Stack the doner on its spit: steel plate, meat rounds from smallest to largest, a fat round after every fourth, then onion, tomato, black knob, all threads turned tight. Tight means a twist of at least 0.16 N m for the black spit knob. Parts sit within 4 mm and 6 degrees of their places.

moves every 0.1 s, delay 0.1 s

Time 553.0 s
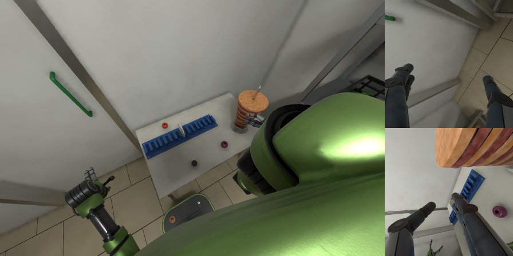C556 R579659370430540559547588496030t500466645i512514657m488513656e560659282 L372689286445563554545577455126t500575645i512426647m488426647e454661205 E471556

R437507507495488480500
R437507508495488480500
R437508508496488480500
R438508509497487479500
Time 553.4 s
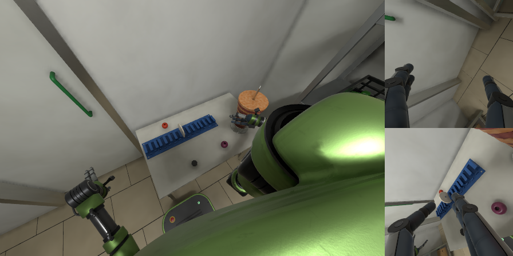C556 R555663373436562545569572499030t500466645i512514657m488513656e553660281 L372689286445563554545577455126t500575645i512426647m488426647e454661205 E471556

R438509509498487479500
R438510509498487479500
R438511509499488479500
R438512509499488479500
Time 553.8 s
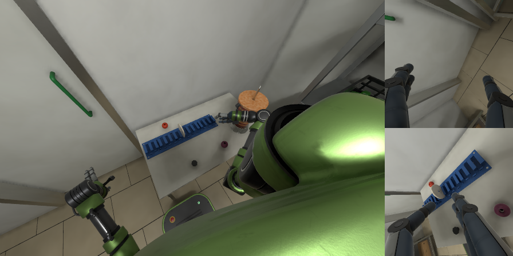C556 R535667376447577535584553509030t500466645i512514657m488513656e549660282 L372689286445563554545577455126t500575645i512426647m488426647e454661205 E471556

R438513509500487479500
R438514510500487479500
R438516510501487480500
R438518510501488480500
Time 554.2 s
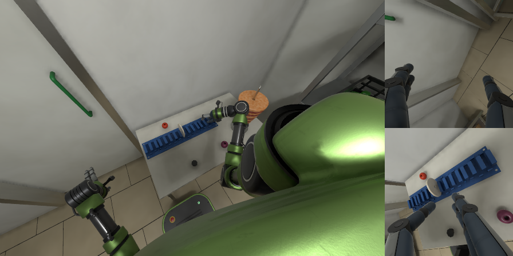C556 R518671379461587529592534521030t500466645i512514657m488513656e545660286 L372689286445563554545577455126t500575645i512426647m488426647e454661205 E471556

R438521509501488479500
R439523509501488479500
R440525508501488479500
R442528508500489479500
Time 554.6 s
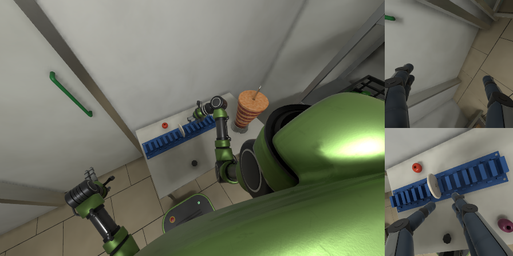C556 R495681382482595525593508535030t500466645i512514657m488513656e538658293 L372689286445563554545577455126t500575645i512426647m488426647e454661205 E471556

R445531507500489478500
R451535506499490479500
R462542506499492483500
R473547506499495487500
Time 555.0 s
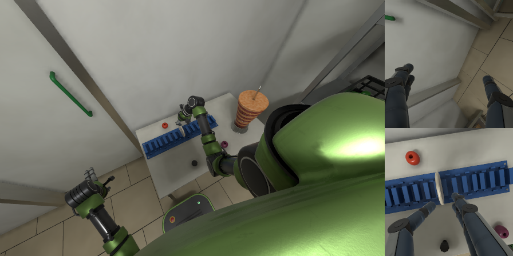C556 R482691384500597524589489544030t500466645i512514657m488513656e529655301 L372689286445564554545577455126t500575645i512426647m488426647e455661205 E471556

R484546505
R491540504500499497500
R495532502
R497524502
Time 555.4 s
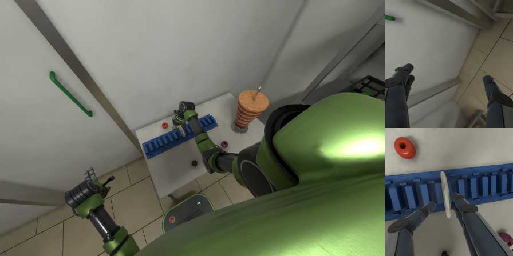C556 R477706386506597523587484546030t500466645i512514657m488513656e526653303 L372689286445563554545577455126t500575645i512426647m488426647e455661204 E471556

R498514501
hold
hold
hold
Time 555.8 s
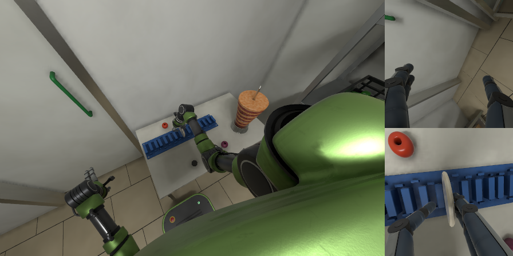C556 R476709386506597523587484546030t500466645i512514657m488513656e525653303 L372689286445563554545577455126t500575645i512426647m488426647e455661204 E471556

hold
hold
hold
R501500500
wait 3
Rt500513500
Rt500516500
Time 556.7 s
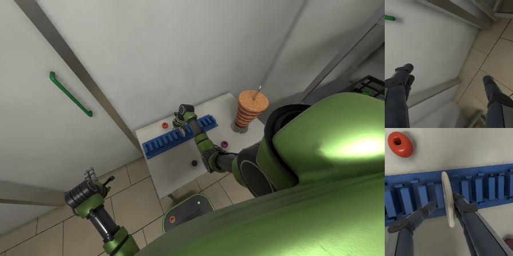C556 R477709386505597523587484546030t500466645i512514657m488513656e525653303 L372689286445563554545577455126t500575645i512426647m488426647e455661204 E471556

Rt500523494
Rt500526490
Rt500525488
Rt500523486
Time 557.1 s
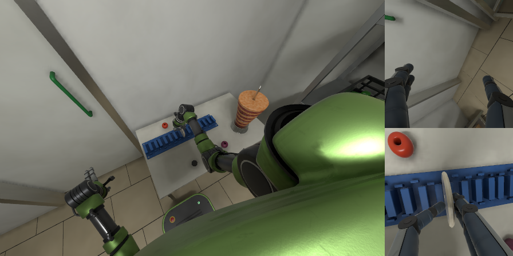C556 R477709386505597523587484546004t500493640i512514657m488514656e525653303 L372689286445563554545577455126t500575645i512426647m488426647e455661204 E471556

Rt500521484
R501499499t500521483i500496499
Rt500520483
Rt500519482
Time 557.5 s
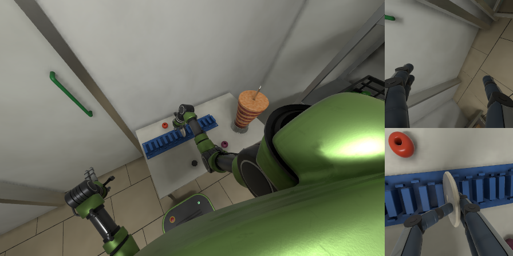C556 R476710386505597523587485546001t500501635i512520657m488519657e526653303 L372689286445563554545577455126t500575645i512426647m488426647e455661204 E471556

Rt500519482
Rt500519482
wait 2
R501491498
R501482495
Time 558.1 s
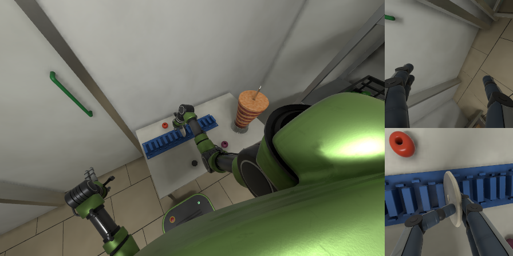C556 R476710386505597523587485547000t500504632i512522657m488521657e526653303 L372689286445563554545577455126t500575645i512426647m488426647e455661205 E471556

R506467494500501502500
R515456495500503505500
R530449499500506511500
R543447502501508516500
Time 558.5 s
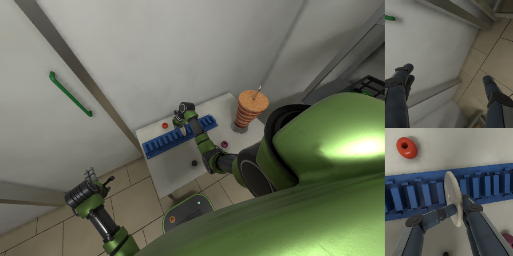C556 R480697385501597523589489544000t500507629i512524657m488524657e528654301 L372689286445563554545577455126t500575645i512426647m488426647e455661204 E471556

R551448505501510520500
R555448505502511522500
R555448506502511522500
R555449505503511522500
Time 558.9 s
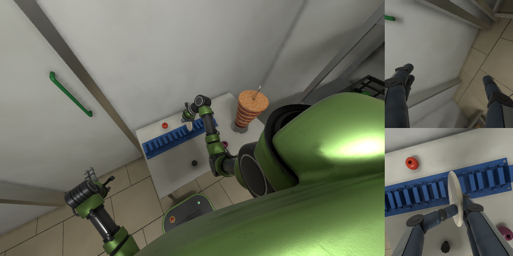C556 R496680387480595525594511533000t500508629i512525657m488524657e537657298 L372689286445563554545577455126t500575645i512426647m488426647e454661204 E471556

R555449505504511522500
R555450504504511522500
R556451504504511522500
R556451504504512522500
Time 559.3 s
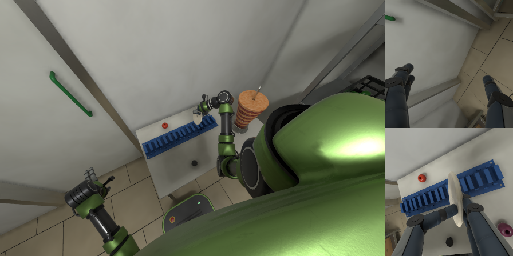C556 R512665389463587532592531524000t500508629i512525657m488525657e545657297 L372689286445563554545577455126t500575645i512426647m488426647e454661205 E471556

R557452504505512522500
R558453503505512522500
R559454503505511522500
R559455503504511522500
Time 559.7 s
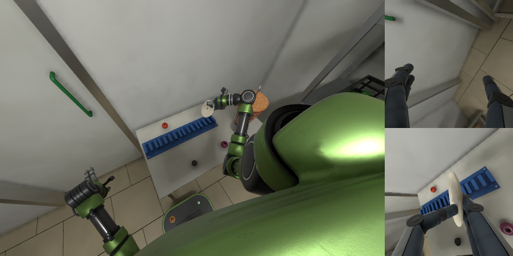C556 R532647391445572543582555513000t500508629i512525657m488525657e552656297 L372689286445563554545577455126t500575645i512426647m488426647e454661205 E471556

R560457502504511522500
R561458502503511522500
R562460502503510523500
R563461502503510523500
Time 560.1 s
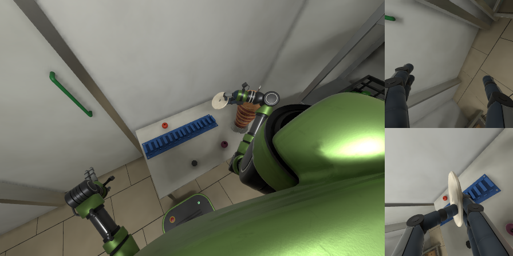C556 R552633393435555552567574505000t500508629i512525657m488525657e561654298 L372689286445563554545577455126t500575645i512426647m488426647e454661205 E471556

R563464502503510523500
R563467502503510523500
R563470503503510523500
R563474504503510523500
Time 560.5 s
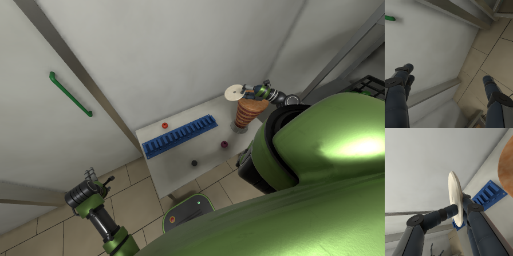C556 R570623394429538560548588502000t500508629i512525657m488525658e569651300 L372689286445563554545577455126t500575645i512426647m488426647e454661205 E471556

R562479506502511523500
R561485508502511523500
R557493511501511523500
R552501513501511521500
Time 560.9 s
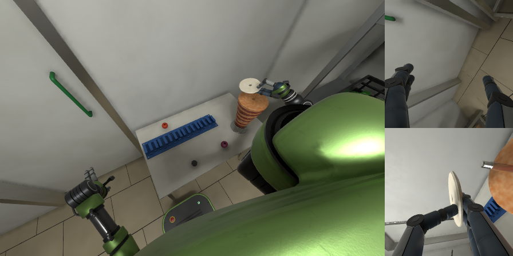C556 R591616397429517569523597499000t500508629i512525657m488525658e576648301 L372689286445563554545577455126t500575645i512426647m488426647e454661205 E471556

R541507513500510518500
R529509511500509513500
R516507507500506508500
hold
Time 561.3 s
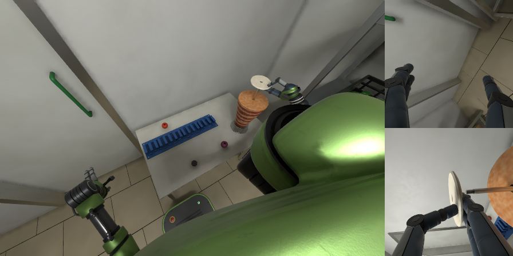C556 R605618402435504576504600498000t500508629i512525657m488525658e579647301 L372689286445563554545577455126t500575645i512426647m488426647e454661205 E471556

hold
hold
hold
hold
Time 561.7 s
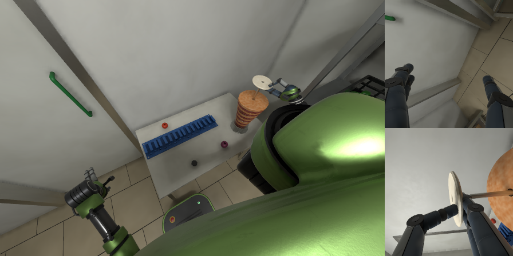C556 R606618403436503577502600498000t500508629i512525657m488525658e579647301 L372689286445563554545577455126t500575645i512426647m488426647e454661205 E471556

hold
R499498498
hold
hold
R499498498
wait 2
R499501498498500498500
R499502498497500496500
R500504499495500495500
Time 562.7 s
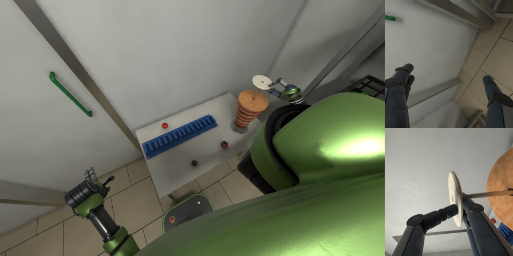C556 R605619403436504577503600497000t500508629i512525657m488525658e579647301 L372689286445563554545577455126t500575645i512426647m488426647e454661205 E471556

R500505499495500495500
R500510499496500496500
R499516498497500497500
R499522498
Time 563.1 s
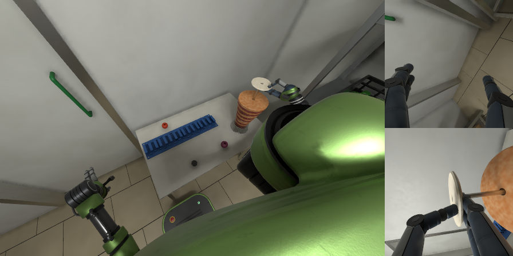C556 R606622403437512577509599491000t500508629i512525657m488525658e579647301 L372689286445563554545577455126t500575645i512426647m488426647e454661205 E471556

R499527498
R500535499
R500540499
R500539499
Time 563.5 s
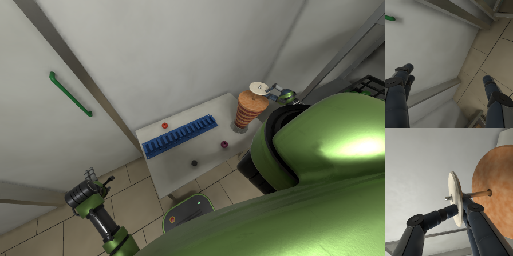C556 R606634403437513576509599490000t500508629i512525657m488525658e578648301 L372689286445563554545577455126t500575645i512426647m488426647e454661205 E471556

R499533498
R499526498
R499521498
hold
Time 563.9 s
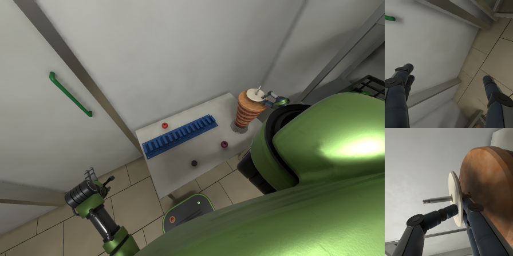C556 R605643403437513576509599491000t500508629i512525657m488525658e578648300 L372689286445563554545577455126t500575645i512426647m488426647e454661205 E471556

R500506499
hold
hold
hold
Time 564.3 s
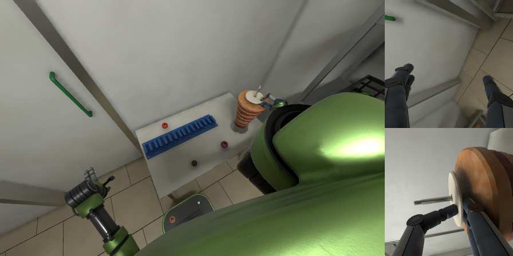C556 R606646403437513576509599490000t500508629i512525657m488525658e579647301 L372689286445563554545577455126t500575645i512426647m488426647e454661205 E471556

Rt500483511i500499500m500499500
Rt500477513i500499500m500499500
Rt500476513i500499500m500499500
Rt500474510i500501500
R499498498t500474506i500501500
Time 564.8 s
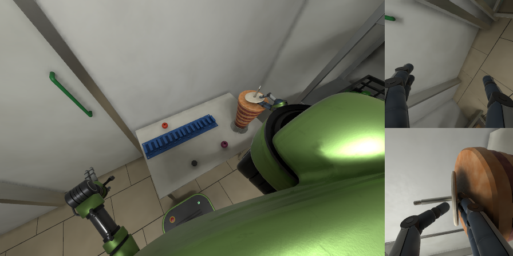C556 R606646403437513576509599490021t500486642i512525658m488525658e579647301 L372689286445563554545577455126t500575645i512426647m488426647e454661205 E471556

Rt500478503
Rt500482499
Rt500486498i500499500
hold
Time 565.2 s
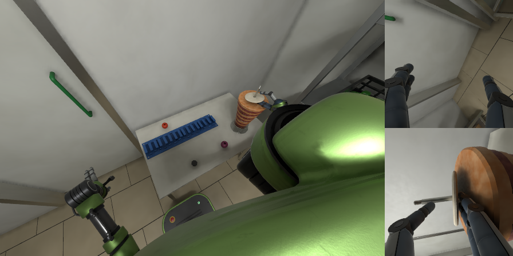C556 R605646403437513576509599490048t500460646i512526658m488525658e579647301 L372689286445563554545577455126t500575645i512426647m488426647e454661205 E471556

hold
R507499490
R514500481
R522500471
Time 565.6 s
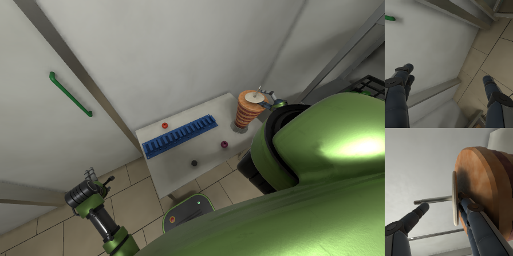C556 R607646401437513576509599490055t500453644i512525658m488525658e579647300 L372689286445563554545577455126t500575645i512426647m488426647e454661205 E471556

R525501467
R527501465
R526502466m500501500
R524503469i500501500m500501500
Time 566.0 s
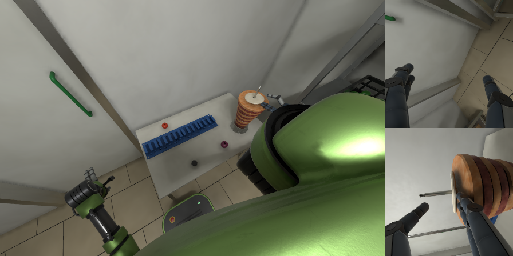C556 R616646390437513577509599490053t500453644i512524657m488524658e583647296 L372689286445563554545577455126t500575645i512426647m488426647e454661205 E471556

R520503474t500506501
R512501482
R506500490t500513501
Rt500514501
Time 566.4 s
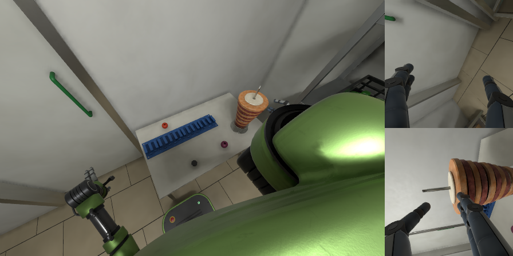C556 R621647384437513577509599491048t500460645i512525657m488524658e585647294 L372689286445563554545577455126t500575645i512426647m488426647e454661205 E471556

Rt500514500
Rt500510500
hold
Rt500499501i500505500m500505500
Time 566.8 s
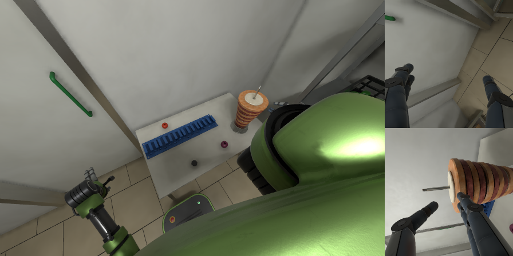C556 R621647384437513576509599490034t500473646i512525657m488524658e585646294 L372689286445563554545577455126t500575645i512426647m488426647e454661205 E471556

Rt500487503i500519499m500519499
Rt500469504i500532496m500532496
Rt500459500i500541491m500541491
Rt500464497i500530492m500530492
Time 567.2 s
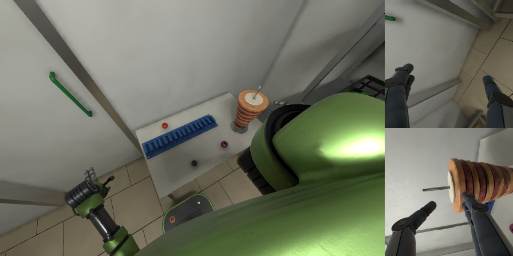C556 R621647384437513576509599490074t500455650i512546656m488545656e585646294 L372689286445563554545577455126t500575645i512426647m488426647e454661205 E471556

hold
Rt500490497i500511495m500512495
hold
Rt500500499i500503497m500503497
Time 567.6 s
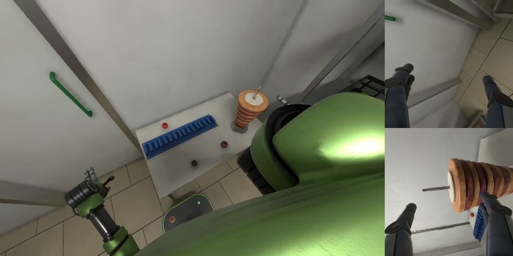C556 R621647384437513576509599490126t500426646i512570648m488571648e585646294 L372689286445563554545577455126t500575645i512426647m488426647e454661205 E471556

R496502494498499498500t500509500i500492499m500492499
R491506489496498495500t500512500i500489500m500489500
R483513481492497491500t500511500i500489500m500489500
R475519475489497488500t500511499i500489499m500489499
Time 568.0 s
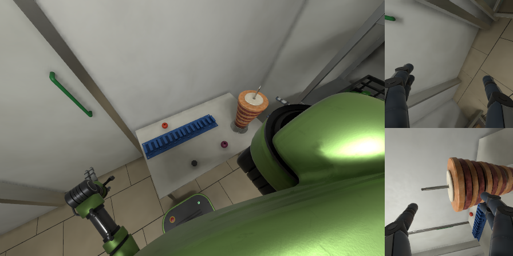C556 R620649382436517575512599488112t500435646i512563647m488564647e583648292 L372689286445563554545577455126t500575645i512426647m488426647e454661205 E471556

R469522472486497486500t500511499i500490499m500490499
R466524473485497484500t500511500i500489500m500489500
R464525476484497484500t500512500i500488500m500488500
R462526480484497483500t500506501i500495501m500495501
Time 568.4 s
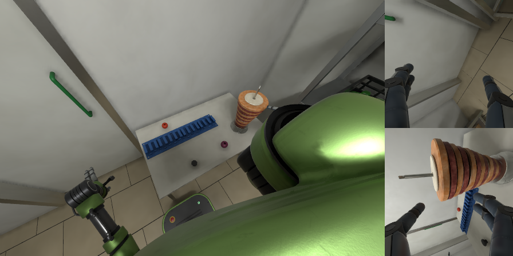C556 R609658373440542568531591472083t500449645i512549647m488549647e574654286 L372689286445563554545577455126t500575645i512426647m488426647e454661205 E471556

R460527484483497483500t500501500i500499500m500499500
R459527488483497483500t500501500i500499500m500499500
R458527491483498484500t500517498i500487499m500487499
R458528493483498484500t500505500i500496500m500496500
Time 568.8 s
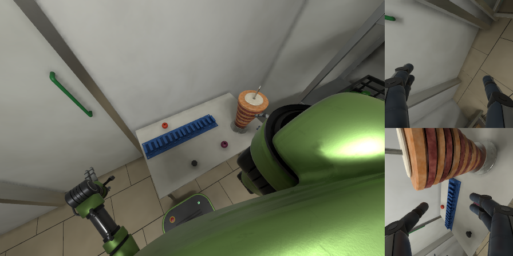C556 R598667368447562558547578458077t500452646i512546647m488547647e563658281 L372689286445563554545577455126t500575645i512426647m488426647e454661205 E471556

R458530495483498484500t500506500i500495500m500495500
R459531496483498484500t500495500i500502500m500502500
R460533497483498484500t500497500
R462534497483498485500
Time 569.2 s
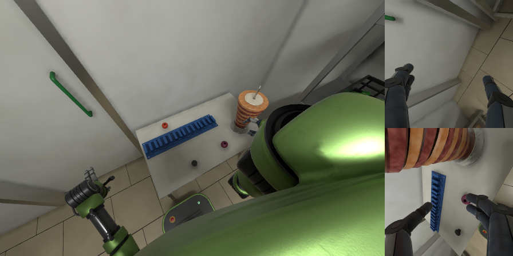C556 R584678366459581543560559446065t500459645i512541647m488541647e553661277 L372689286445563554545577455126t500575645i512426647m488426647e454661205 E471556

R464535497483498485500
R465537497483498484500
R467539497483498484500
R468540496484498484500
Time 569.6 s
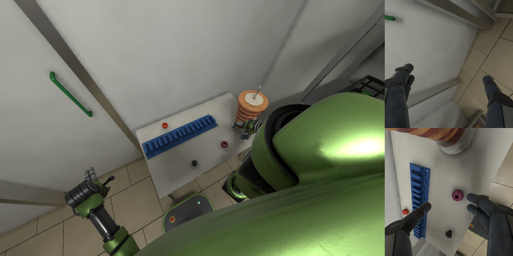C556 R573690365475594524570535438067t500457645i512542647m488542647e546661274 L372689286445563554545577455126t500575645i512426647m488426647e454661205 E471556

R470541496484498484500
R473543496485498484500
R478540496488498486500
R484535497491498490500
